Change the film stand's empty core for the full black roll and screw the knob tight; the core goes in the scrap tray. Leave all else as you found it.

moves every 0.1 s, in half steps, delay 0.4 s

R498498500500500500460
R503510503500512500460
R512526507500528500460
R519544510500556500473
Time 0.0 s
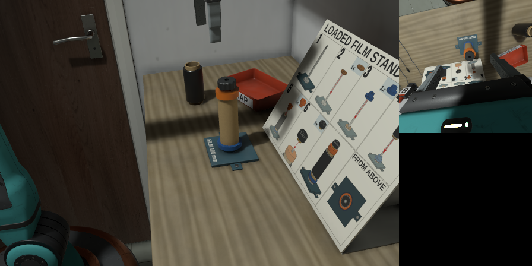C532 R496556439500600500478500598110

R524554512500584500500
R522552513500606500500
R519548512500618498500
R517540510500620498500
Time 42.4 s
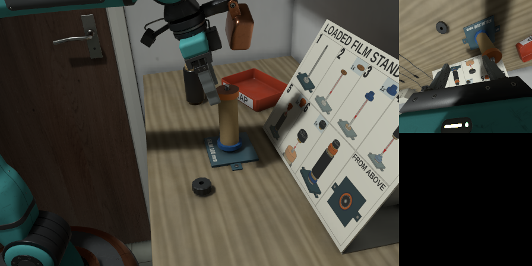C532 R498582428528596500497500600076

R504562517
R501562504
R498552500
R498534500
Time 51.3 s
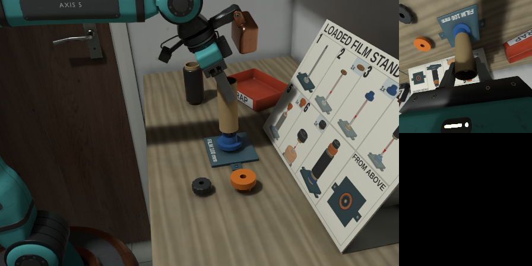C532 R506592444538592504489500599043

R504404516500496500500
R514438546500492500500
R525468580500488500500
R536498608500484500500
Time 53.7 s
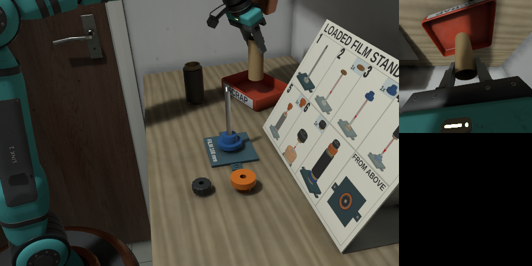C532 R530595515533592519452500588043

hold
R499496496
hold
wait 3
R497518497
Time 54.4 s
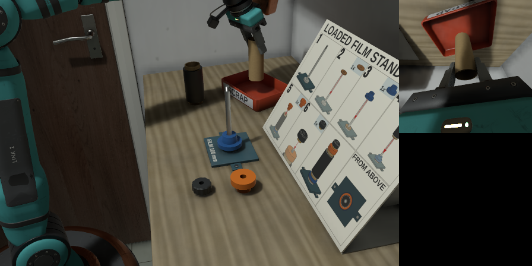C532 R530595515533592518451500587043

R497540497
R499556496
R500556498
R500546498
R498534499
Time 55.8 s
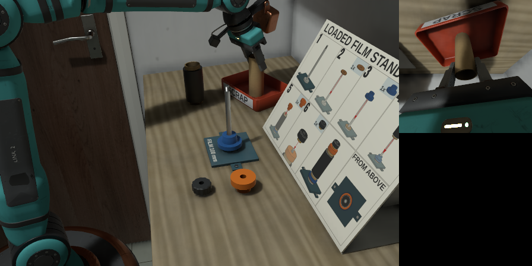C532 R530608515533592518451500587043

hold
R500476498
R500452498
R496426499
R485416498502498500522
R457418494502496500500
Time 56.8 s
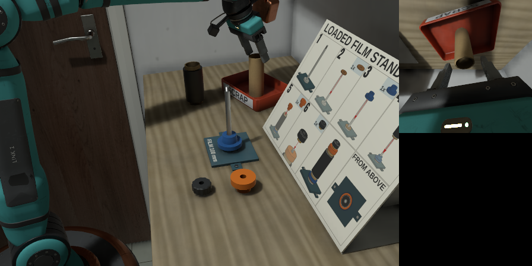C532 R530599515533592518451500587078

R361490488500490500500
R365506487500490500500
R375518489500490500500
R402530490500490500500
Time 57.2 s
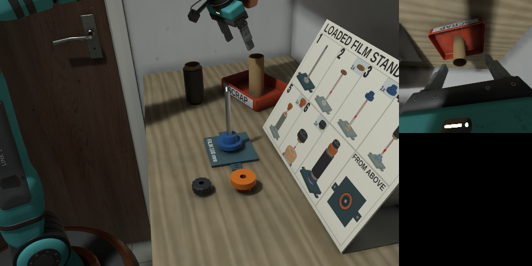C532 R515589514533592520447500585088

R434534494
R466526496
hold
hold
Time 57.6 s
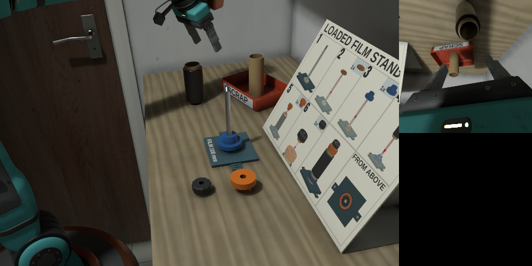C532 R493589512532592522442501582088

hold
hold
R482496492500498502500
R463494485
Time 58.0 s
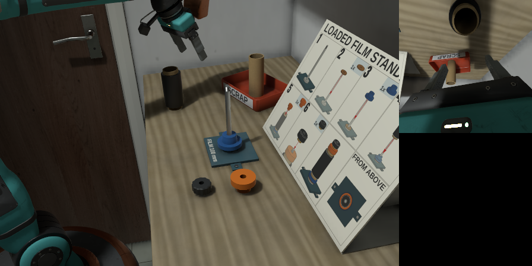C532 R484594511531592523440501580088

R438494475500496502500
R424500470499494502500
R431516474
R450534482
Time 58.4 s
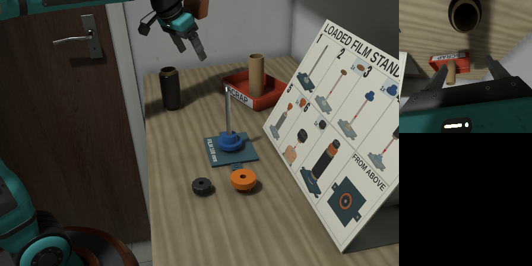C532 R484594511531592523440500580088

R473556490
R486568495500498500500
R495568497
R498560499
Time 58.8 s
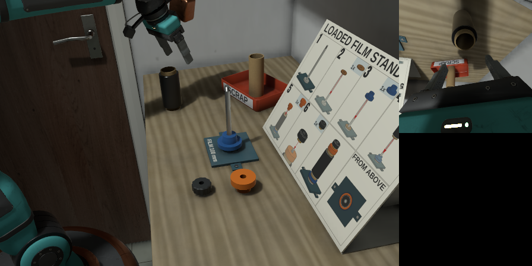C532 R473594507529593523438500578088

R498548500
R498538499
R498522499
R498510499
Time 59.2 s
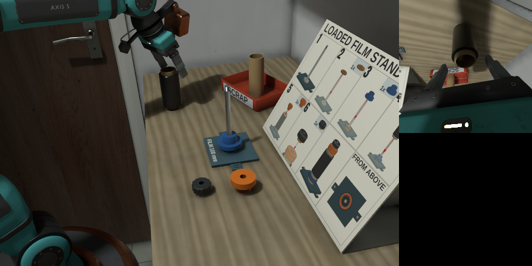C532 R470605506529593523437500578088

hold
R498498500500500500462
hold
hold
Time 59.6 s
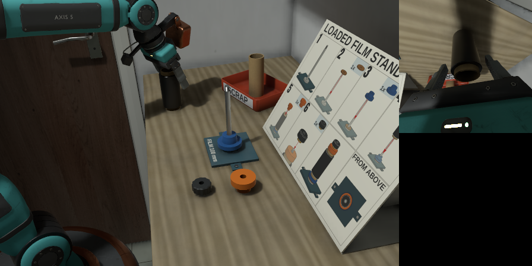C532 R470612506529593523437500577088

hold
hold
hold
R500498498500500500490
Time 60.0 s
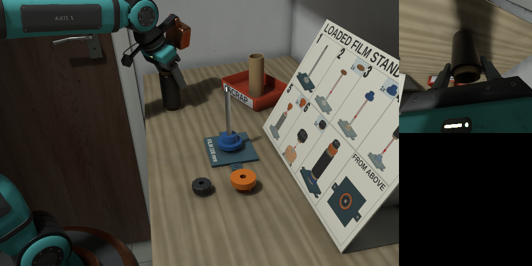C532 R470612506529593523437500578056

hold
R500498500
hold
hold
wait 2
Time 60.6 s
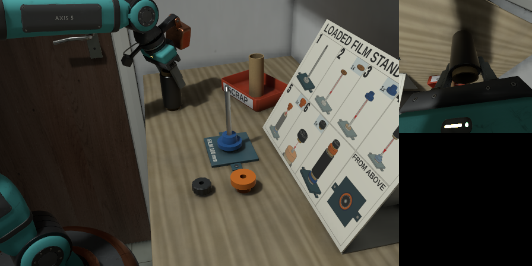C532 R470612506529593523437500577056

R499476496502502500500
R502450491500504500500
R515420471500512500500
R528402449500518500500
R543394425500524500500
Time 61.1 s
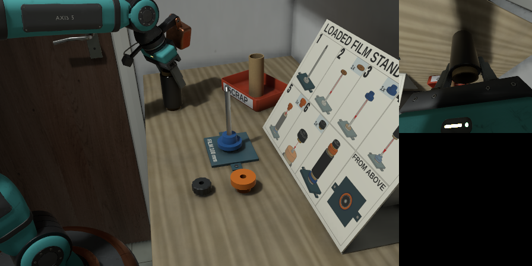C532 R470612506529593523437500578055

R549396411500526500500
R555402401500528500500
R560408396498528499500
R562412393498528499500
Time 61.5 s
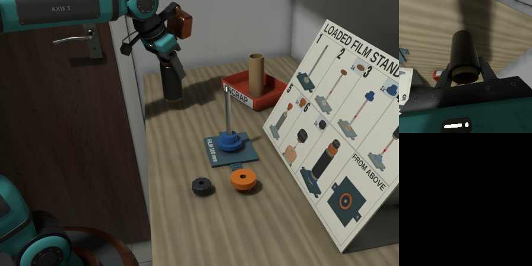C532 R473602502530593522441500581055

R563416391498528499500
R564420389500528500500
R565424384498528500500
R567430382498528500500
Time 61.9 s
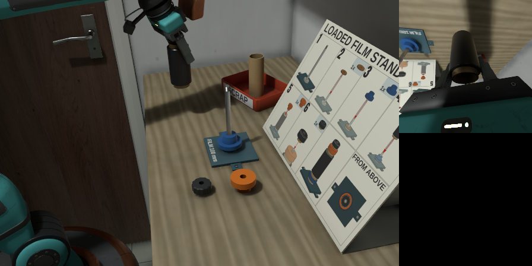C532 R481586487532593518454499589055

R567436382498528499500
R566448386498526499500
R560464396498524499500
R545488418498520499500
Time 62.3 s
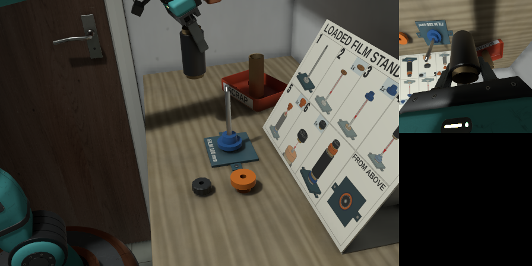C532 R492573469535593513468499595055

R531510443498514499500
R514514467
R507510486500504500500
hold
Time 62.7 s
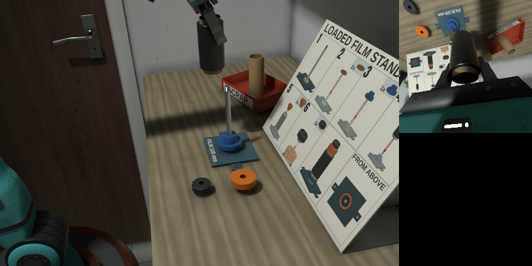C532 R503564451536593507482499598055

hold
hold
hold
hold
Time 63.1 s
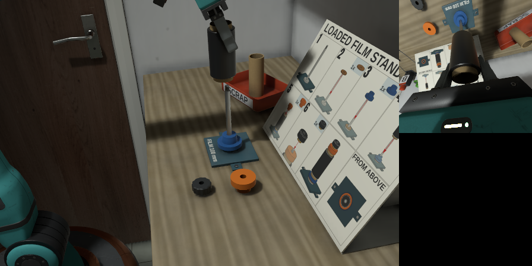C532 R507565444537593504488500599055

hold
R496496501
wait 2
R496518501
R496542501
R496574501
R498598500
R498614500
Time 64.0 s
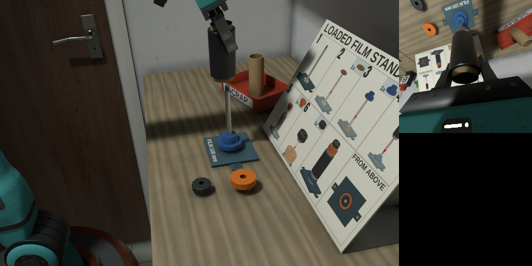C532 R507565444537593504489500599055

R498620499
R496608499
R496590499
R496564501
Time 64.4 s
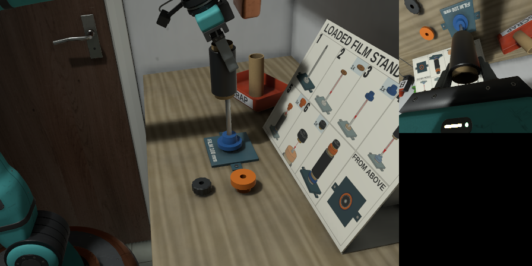C532 R507578444536593504489500599055

R498544500
R498532500
R498526499
R498524499
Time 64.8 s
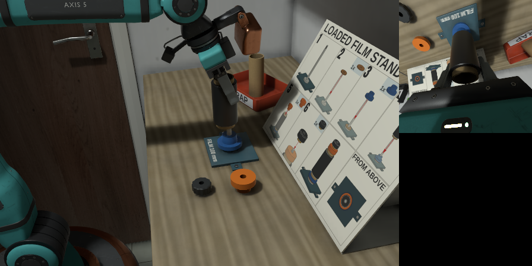C532 R507596444537593504489500599055

R498526500500500500500
R500528500
hold
hold
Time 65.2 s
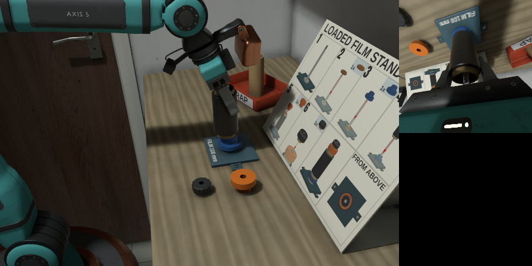C532 R507601444537593504489500599055

hold
R506512499
R506498499
R510492499500500506500
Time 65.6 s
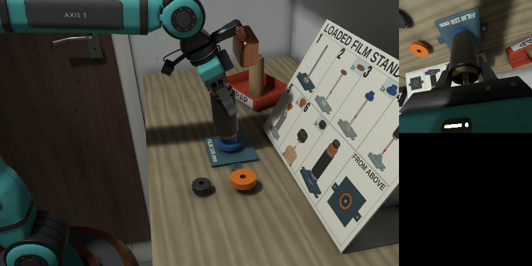C532 R506601444538593504489500599055

R513488501500500506500
R506488500500500506500
hold
hold
hold
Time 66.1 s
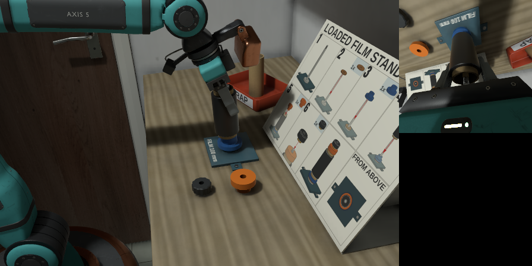C532 R507601444536593504489500599055

hold
R500504500500500502500
R502512500
R502520500
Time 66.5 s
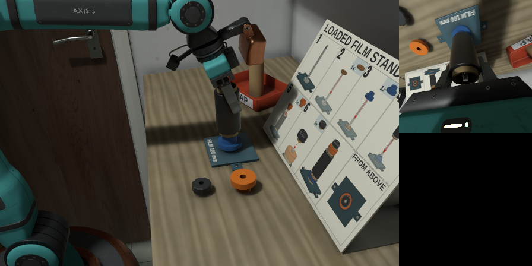C532 R508600444534594504489500599055

R500522498
R498522499
R498520499
hold
R498506500
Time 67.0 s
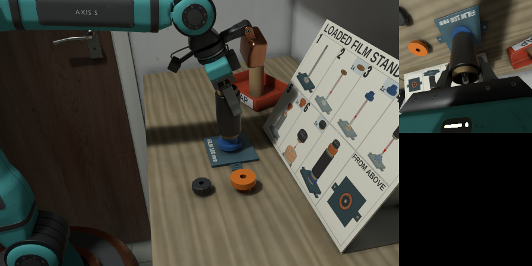C532 R509602444533594504489500599055

hold
hold
R498498500
hold
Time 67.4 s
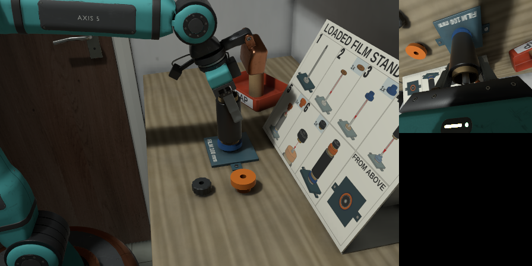C532 R509606444533594504489500599055

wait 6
R498498500500500500521
hold
hold
hold
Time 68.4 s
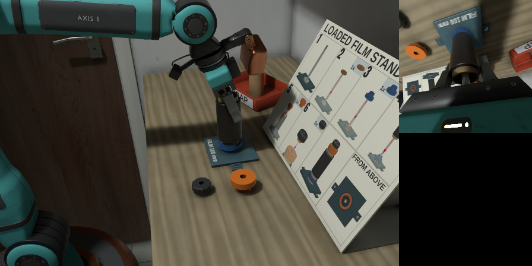C532 R509606444533594504489500599055

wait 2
R498478499
R498456499
R498420499
R499396496500502500500
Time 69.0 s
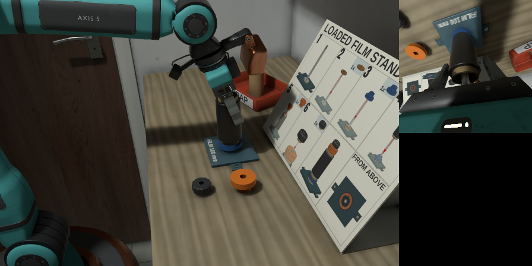C532 R509606444533594504489500599076

R499380488500506500500
R501382471500510498500
R500408442500512498500
R501442413499512496500
